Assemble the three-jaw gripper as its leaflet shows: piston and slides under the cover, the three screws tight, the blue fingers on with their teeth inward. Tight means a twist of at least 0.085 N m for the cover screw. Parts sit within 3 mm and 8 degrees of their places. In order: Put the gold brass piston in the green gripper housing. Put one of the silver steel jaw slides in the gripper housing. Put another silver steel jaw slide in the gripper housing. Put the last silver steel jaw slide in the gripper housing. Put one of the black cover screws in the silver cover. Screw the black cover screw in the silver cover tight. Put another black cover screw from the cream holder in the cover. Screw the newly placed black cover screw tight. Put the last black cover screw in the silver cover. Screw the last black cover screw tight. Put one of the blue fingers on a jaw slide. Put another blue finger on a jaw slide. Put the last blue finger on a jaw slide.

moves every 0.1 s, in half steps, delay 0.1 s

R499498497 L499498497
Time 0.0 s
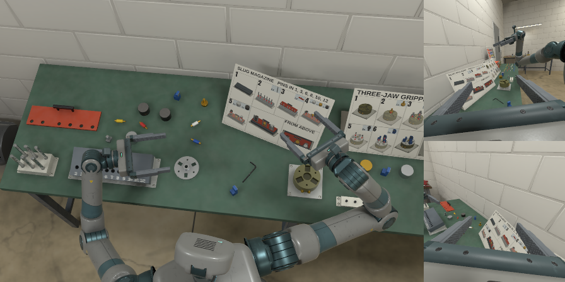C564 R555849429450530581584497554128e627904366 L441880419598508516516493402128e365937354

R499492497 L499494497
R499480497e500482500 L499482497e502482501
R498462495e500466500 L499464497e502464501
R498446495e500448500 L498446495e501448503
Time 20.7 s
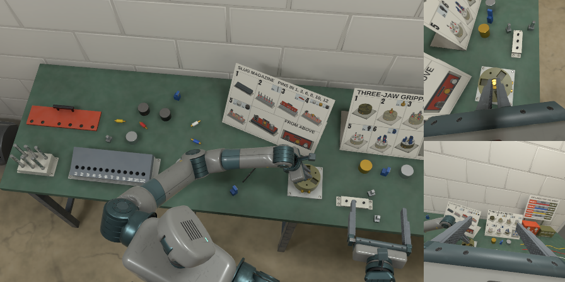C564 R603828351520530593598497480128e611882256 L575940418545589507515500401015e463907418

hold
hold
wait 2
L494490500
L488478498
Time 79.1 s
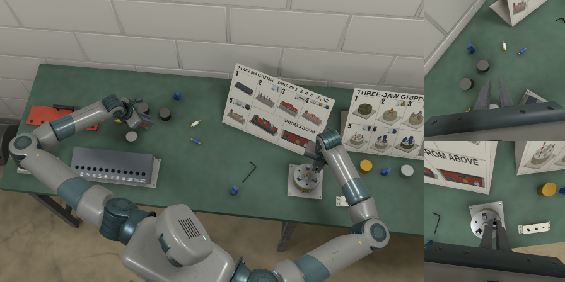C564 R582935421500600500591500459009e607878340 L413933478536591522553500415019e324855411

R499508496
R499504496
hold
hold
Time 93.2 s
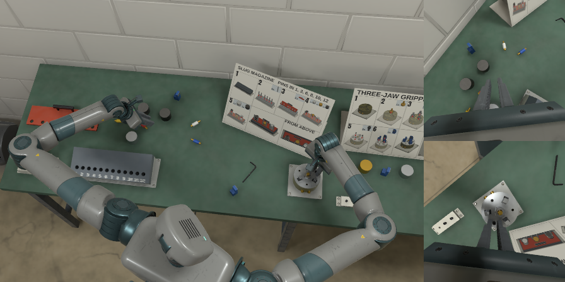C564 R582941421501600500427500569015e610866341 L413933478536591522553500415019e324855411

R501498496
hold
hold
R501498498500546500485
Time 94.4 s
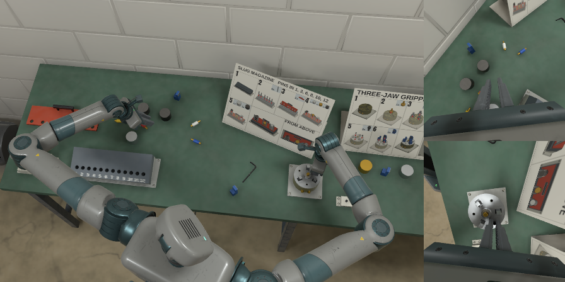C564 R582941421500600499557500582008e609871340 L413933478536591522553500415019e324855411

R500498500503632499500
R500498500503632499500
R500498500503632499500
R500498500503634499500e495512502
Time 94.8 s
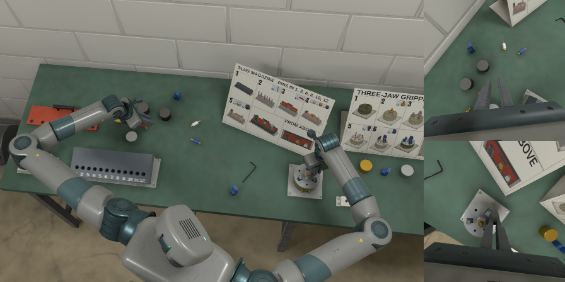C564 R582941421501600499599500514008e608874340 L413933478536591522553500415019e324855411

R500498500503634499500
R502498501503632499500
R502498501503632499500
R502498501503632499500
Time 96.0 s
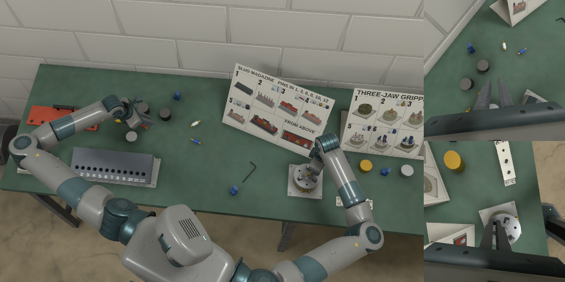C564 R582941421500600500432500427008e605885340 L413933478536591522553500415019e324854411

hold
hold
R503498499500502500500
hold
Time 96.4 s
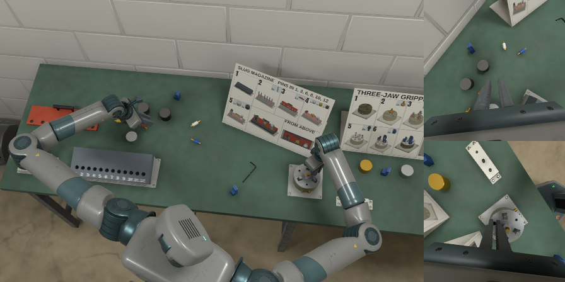C564 R582941421500600500419500441008e604886340 L413933478536591522553500415019e324854411

hold
R503498499500454500515
R503498499500408500507
R501498496500376500500
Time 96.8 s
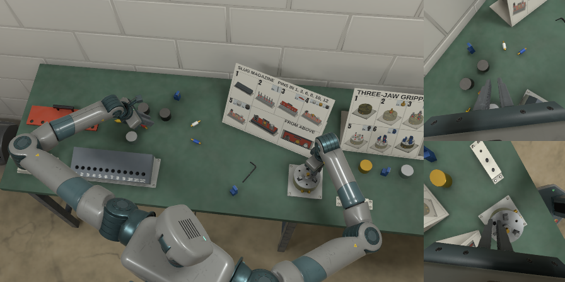C564 R582941421500600500435500424015e604885340 L413933478536591522553500415019e324855411

R499500496500368500500
R499498496500366500500
R499498496500366500500
R501498498499368502500
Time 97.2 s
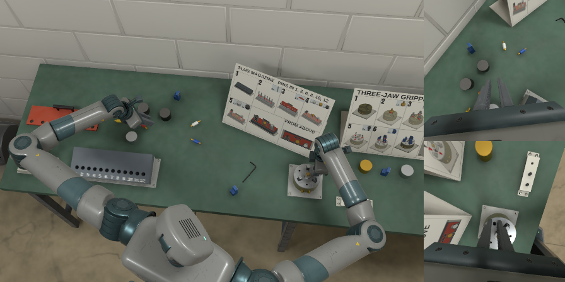C564 R582941421501600500511500401015e606880340 L413933478536591522553500415019e324854411

R501498498499368502500
R501498498499368502500
R501498496500366500500
R501498496500366500500
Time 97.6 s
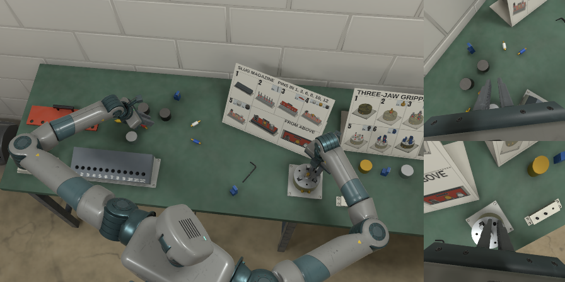C564 R582942421501600499581499441015e608877340 L413933478536591522553500415019e324854411

R501498496500366500500
R501498498499368502500
R501500498499368502500
R501498498499368502500
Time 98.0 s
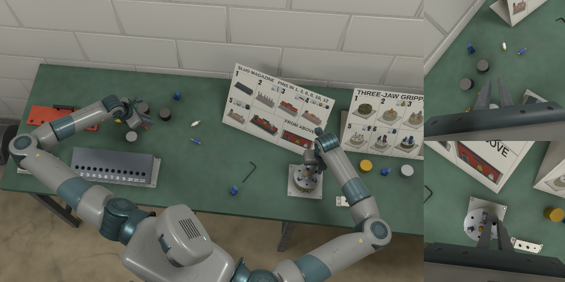C564 R582941421501600500598499519015e609873340 L413933478536591522553500415019e324854411

R501498496500366500500
R501498496500366500500
R501498498500368500500
R499498497497368501500
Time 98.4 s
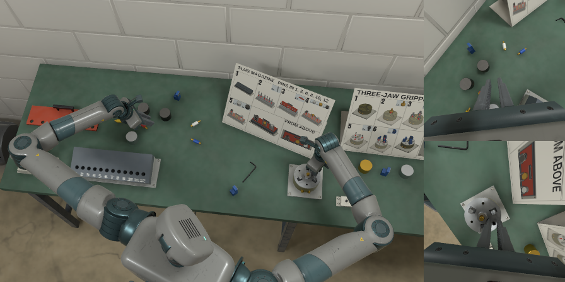C564 R582942421501600500552499585015e609870340 L413933478536591522553500415019e324854411

R499498497497368501500
R501498498499366502500
R501498496500366500500
R501498496500368500500
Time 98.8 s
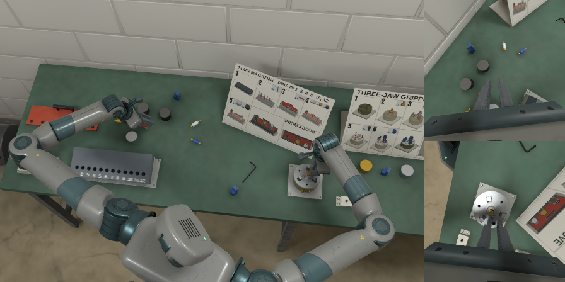C564 R582941421501600500472500596015e610868341 L413933478536591522553500415019e324854411

R501498496500376500500
R501498498499414502500
R501498496500456500500
R501500496
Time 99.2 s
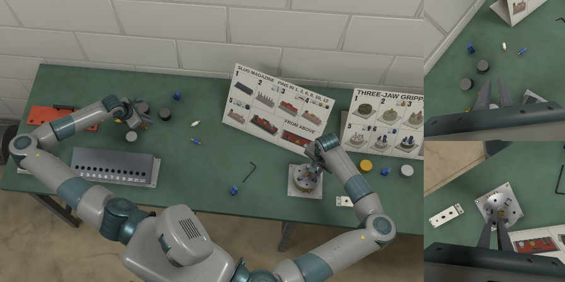C564 R582941421500600500424500565015e610866341 L413933478536591522553500415019e324854411

hold
hold
R501498498500546500485
R501498498500592500500e496504505
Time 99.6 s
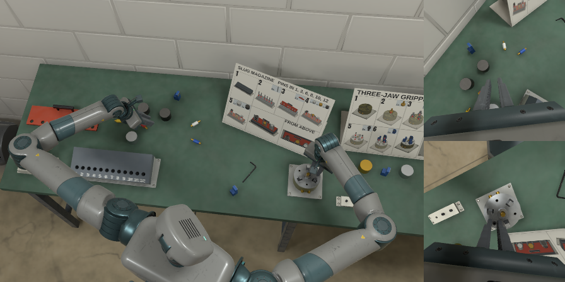C564 R582941421501600500428501569014e610866341 L413933478536591522553500415019e324854411

R501498498500624500500
R499498497502632501500
R499498497502632501500
R499498497502632501500
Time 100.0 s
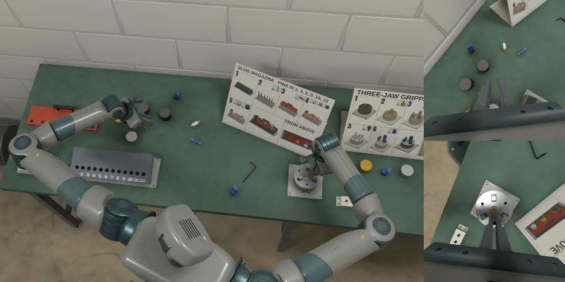C564 R582941421501600500498500600009e610868341 L413933478536591522553500415019e324854411

R501498498502632501500
R500498500502634501500
R500498500503634499500
R500498500503634499500
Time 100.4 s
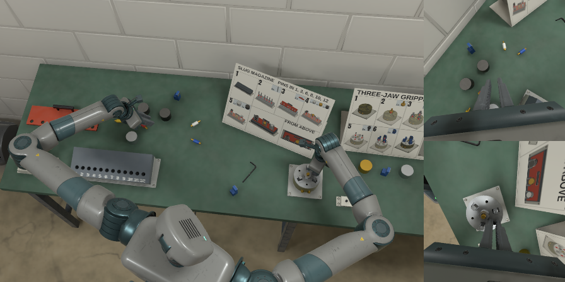C564 R582942421500600499572500569009e609871340 L413933478536591522553500415019e324854411

R500498500503632499500
R500498500503632499500
R500498500503632499500
R502498501503634499500
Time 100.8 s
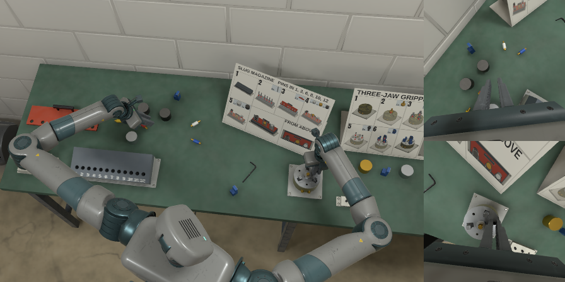C564 R582942421501600499600499494009e608874340 L413933478536591522553500415019e324854411

R502498501503634499500
R502498501503632499500e495514502
R502498501503632499500
R502498501503632499500
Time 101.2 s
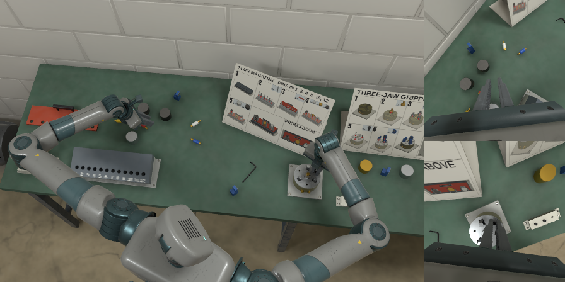C564 R582942421501600499563499423009e608877340 L413933478536591522553500415019e324855411

R502498501503634499500
R503498499503634499500
R503498499503634499500
R503498499503632499500
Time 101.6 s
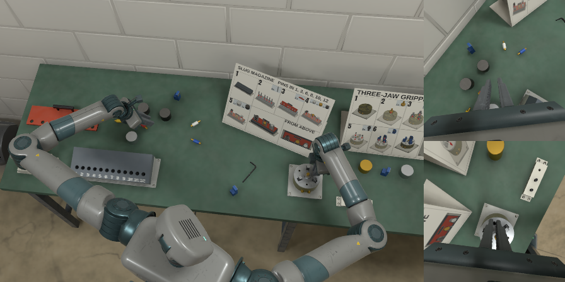C564 R582942421501600500485500401009e606882340 L413933478536591522553500415019e324855411

R503498499503632499500
R503498499502626501500
R503498499500588500500
R503498499500544500500
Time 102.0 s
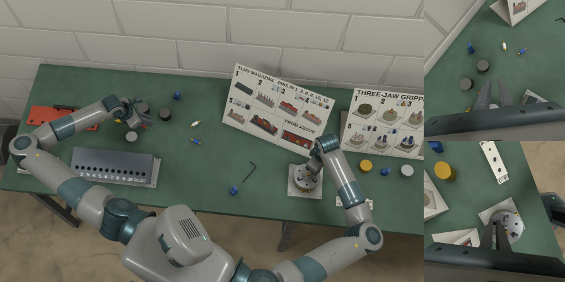C564 R582942421500600500422500437009e604886340 L413933478536591522553500415019e324855411

hold
hold
hold
R503498497500454500514
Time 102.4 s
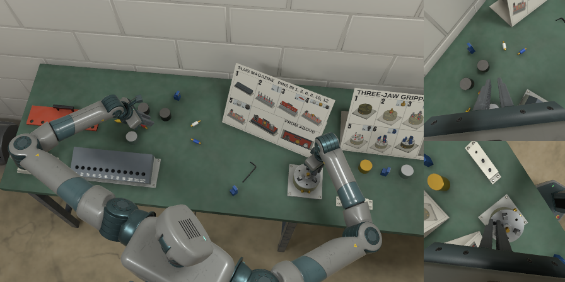C564 R582942421500600499419500442009e604886340 L413933478536591522553500415019e324855411

R503498497500408500506
R501498496500374500500
R501500498500368500500
R499498497500366500500
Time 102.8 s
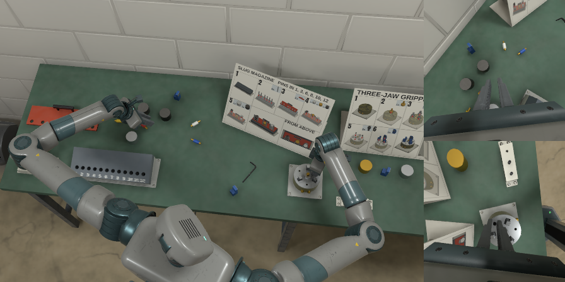C564 R582942421501600499470500404015e606882340 L413933478536591522553500415019e324855411

R499498496500366500500
R501498496499366502500
R501500496499368502500
R501498498499368502500
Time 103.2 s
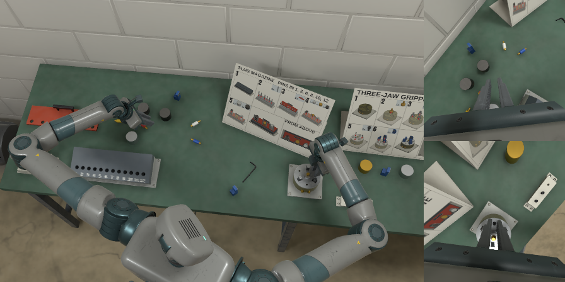C564 R582942421501600499550499414015e607878340 L413933478536591522553500415019e324855411

R501498498500368500500
R501498498500368500500
R501498498499368502500
R501498496499366502500
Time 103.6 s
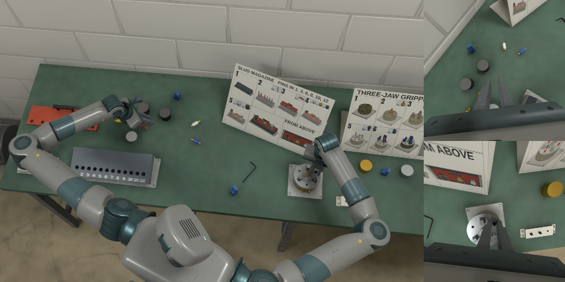C564 R582942421501600499598499478015e608875340 L413933478536591522553500415019e324855411

R501498498499366502500
R501498496500366500500
R501498496500368500500
R501498496499368502500
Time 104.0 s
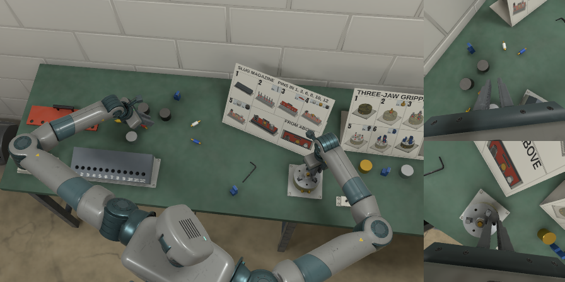C564 R582942421501600500582499557015e609872340 L413933478536591522553500415019e324855411

R499498497499368502500
R499500497499366502500
R501498498500366500500
R501498498500368500500
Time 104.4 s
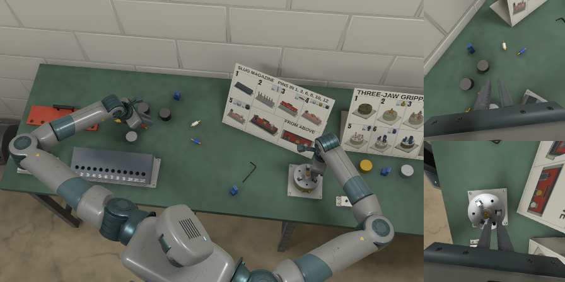C564 R582942421501600500513500599015e610869340 L413933478536591522553500415019e324855411

R501498496500368500500
R501498496498368499500
R501498496498374499500
R501498498500412500500
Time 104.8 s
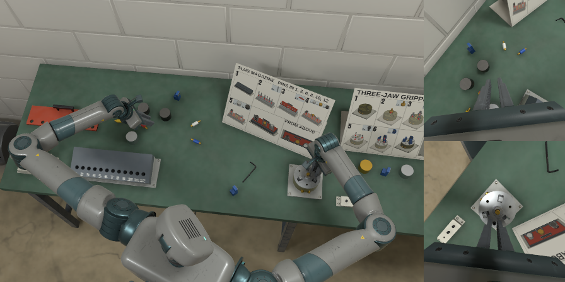C564 R582942421501600500437501578015e610867341 L413933478536591522553500415019e324855411

hold
hold
R501498496500498500500
hold
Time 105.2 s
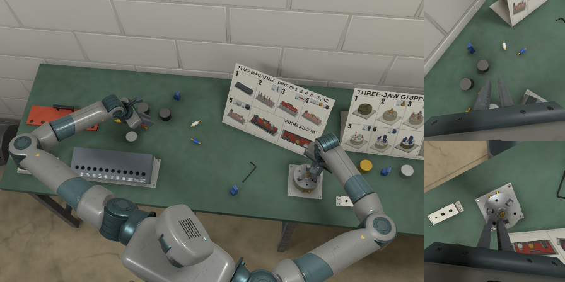C564 R582942421501600500423501564015e610866341 L413933478536591522553500415019e324855411

hold
R501498498500546500485e498496506
R501498498500592500500
R501498498500624500500
R501498498502632501500
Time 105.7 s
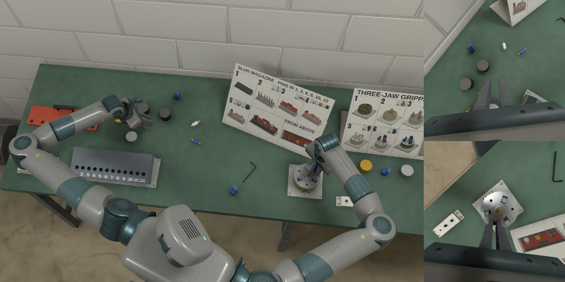C564 R582942421501600499458501591009e610866341 L413933478536591522553500415019e324855411

R501498498502632501500
R501498498503632499500
R501498498503632499500
R501498498503634499500
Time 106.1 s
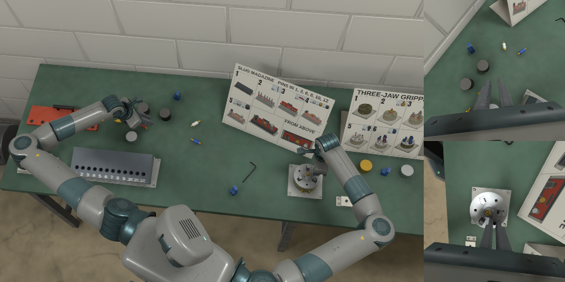C564 R582942421501600499538500592009e610869341 L413933478536591522553500415019e324855411

R500498500502634501500
R500498500502634501500
R500498500503632499500
R500498500503632499500
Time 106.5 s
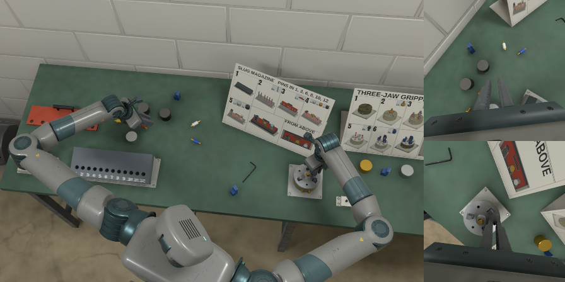C564 R582942421500600499594500534009e609872340 L413933478536591523553500415019e324855411

R500498500503632499500
R500498500503634499500
R502498501503634499500
R502498501503632499500
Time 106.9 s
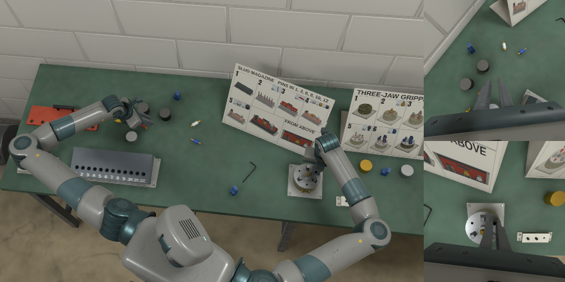C564 R582942421500600499589499454009e608876340 L413933478536591522553500415019e324855411

R502498501503632499500
R502498501503632499500
R503498499503634499500
R503498499503634499500
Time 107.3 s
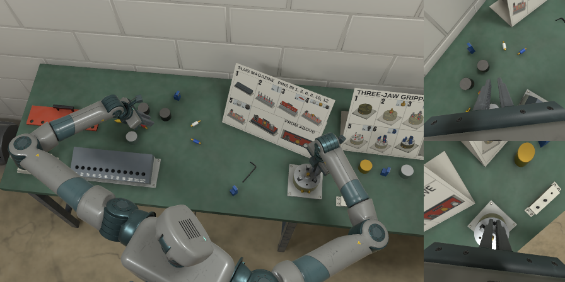C564 R582942421500600500527500404009e607880340 L413933478536591522553500415019e324855411

R503498499501634498500
R503498499500632500500
R503498499501632498500
R503498499503626499500e490516503
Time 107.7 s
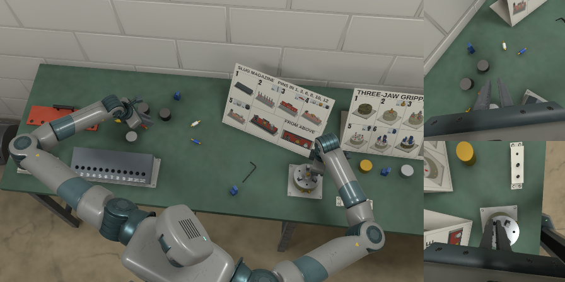C564 R582942421500600499447500415009e605884340 L413933478536591522553500415019e324855411

R503498499503588499500
hold
hold
R501498498500502500500
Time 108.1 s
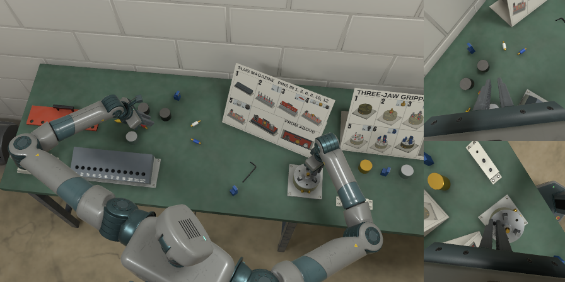C564 R582942421501600500419500441009e604885339 L413933478536591523553500415019e324855411

hold
hold
R501498498500454500515
R503498499500408500506
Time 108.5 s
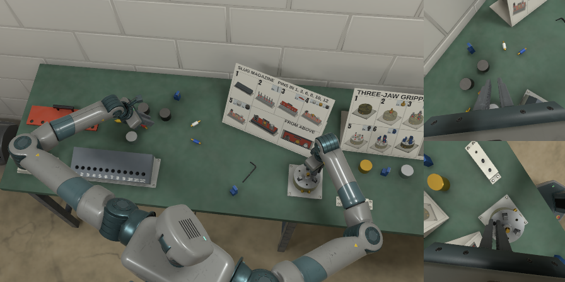C564 R582942421501600500423500436010e605885340 L413933478536591522553500415019e324855411

R503498499500376500500
R501498496500368500500
R499498496499366502500
R499498496499366502500
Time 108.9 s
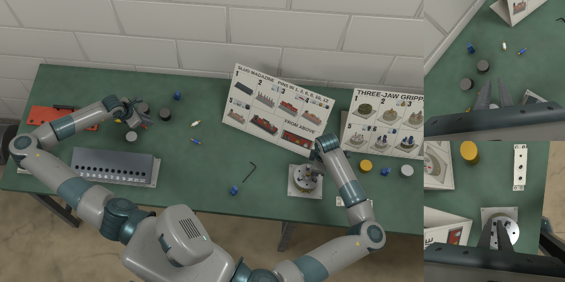C564 R582942421501600500491500400015e606881340 L413933478536591522553500415019e324854411

R501498496500368500500
R501498498500368500500
R501498498500368500500
R501498498499366502500
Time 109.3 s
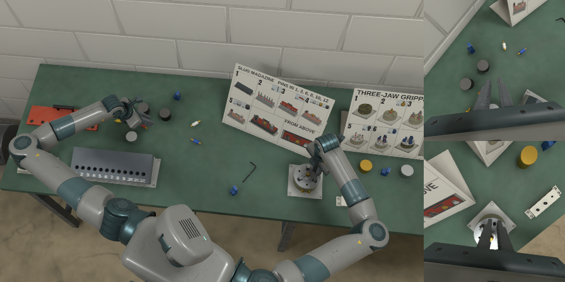C564 R582942421501600500567499426015e608877340 L413933478536591522553500415019e324854411

R501498496499366502500
R501498496499368502500
R501500496500368500500
R501498498500368500500
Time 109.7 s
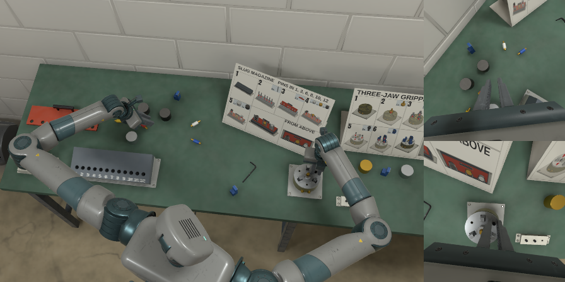C564 R582942421501600500600499499015e609874340 L413933478536591522553500415019e324854411

R499498497500366500500
R499498497499366502500
R501498498499366502500
R501498496499368502500
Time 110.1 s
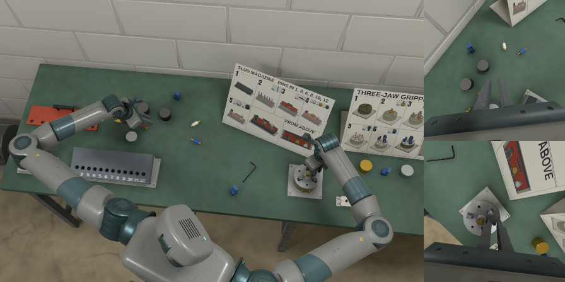C564 R582942421501600500568500573015e609871340 L413933478536591522553500415019e324854411

R501498496500368500500
R501498498500368500500
R501498496500368500500
R501498496498368499500
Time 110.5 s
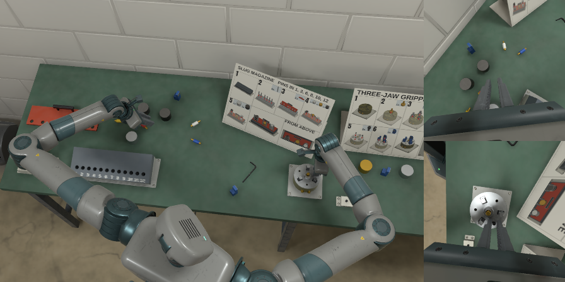C564 R582942421501600500493500600015e610868341 L413933478536591522553500415019e324854411

R501498496498366499500
R501498498500374500500
R501498498499412502500
hold
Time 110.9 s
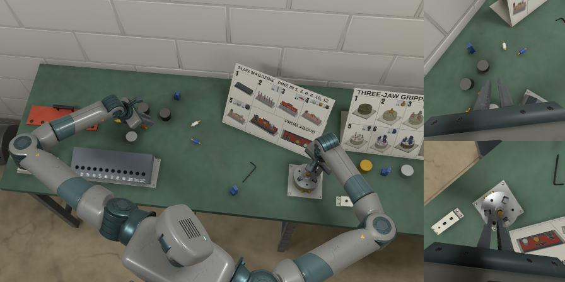C564 R582942421501600500427500569015e610866341 L413933478536591522553500415019e324854411

hold
R501500498500498500500
hold
hold
R499498496500546500485
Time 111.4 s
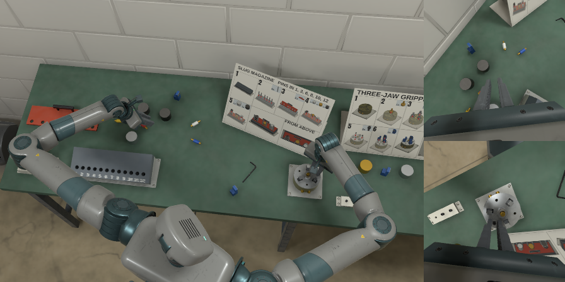C564 R582942421500600500423500564015e610866341 L413933478536591522553500415019e324854411

R499498496501592498500
R501498496501624498500
R499498497503632499500e497508503
R499498497502632501500
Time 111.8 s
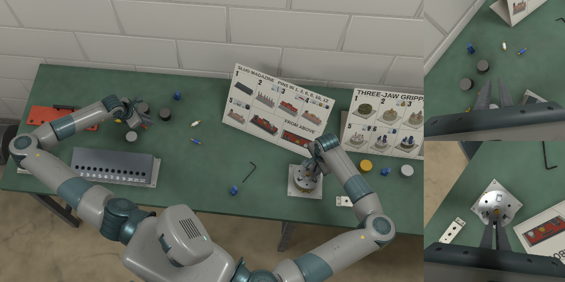C564 R583942421501600499478501598008e610868341 L413933478536591522553500415019e324854411

R499498497502632501500
R499498497502632501500
R500498500502634501500
R500498500502634501500
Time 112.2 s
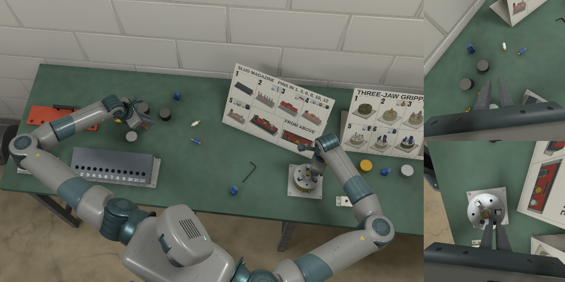C564 R582942421501600499556500583008e610870340 L413933478536591522553500415019e324855411

R500498500503634499500
R500498500503632499500
R500498500503632499500
R500498500503632499500
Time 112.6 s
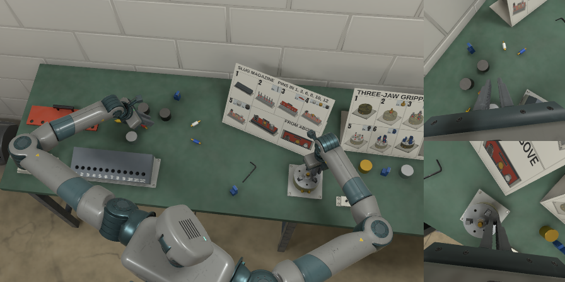C564 R582942421500600499599500514008e609873340 L413933478536591522553500415019e324855411

R502498501503634499500
R502498501503634499500
R502498501503634499500
R502498501503632499500
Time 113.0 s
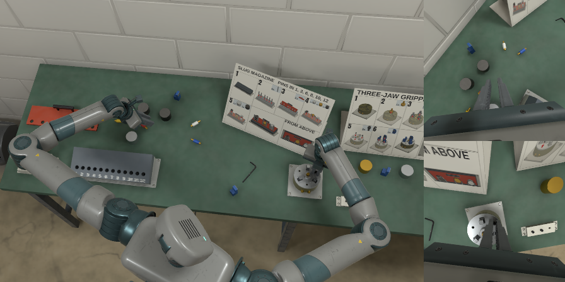C564 R582942421500600499577499437008e608877340 L413933478536591522553500415019e324855411

R502498501503632499500
R502498501501632498500
R503498499501634498500
R503498499501634498500
